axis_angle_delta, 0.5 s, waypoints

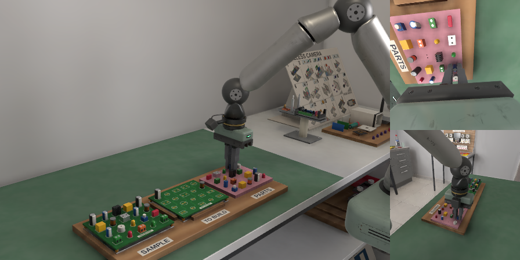R 447 299 894, 0 0 -100, 100 0 0, 10. Camera -306 1200 1397, 67 -67 -32, -70 -72 3

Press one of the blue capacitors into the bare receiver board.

position: 0.0 4.0 2.9; gripper: 0.0
